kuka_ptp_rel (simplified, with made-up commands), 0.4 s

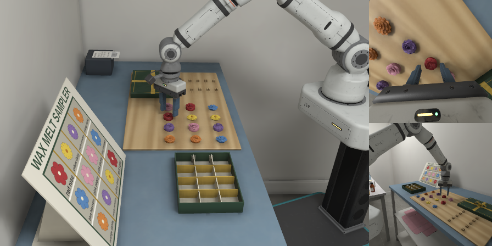R joints 19 50 84 0 47 -44, 648 -201 42, -1 0 -100, 43 -90 -1, 48. Torso joints 534. Base. Camera 1108 925 721, -36 -78 -51, -92 40 4

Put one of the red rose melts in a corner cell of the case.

PTP_REL {A1 -0.01, A2 1.57, A3 -0.45, A4 0.00, A5 -1.09, A6 0.01}
